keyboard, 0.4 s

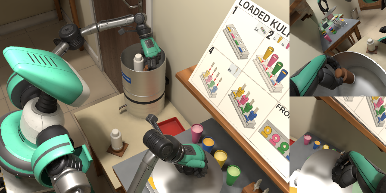R 115 863 518, 0 100 0, 95 0 32, 25, tips 15 26 124, 21 66 125, 4 66 125, -12 61 122, -28 63 109. L -3 991 1126, 0 100 0, -43 0 90, 26, tips 14 -28 125, 24 -69 125, 7 -68 126, -10 -41 66, -21 -39 59. Base. Camera 1887, -1 73 69, 100 2 0

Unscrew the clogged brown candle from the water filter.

R> x15 L> a1 f2 s1 q42 j1 x19 thumb 3 -26 -12 index -2 15 -4 middle -1 14 -6 ring 0 0 -5 little 1 0 -3
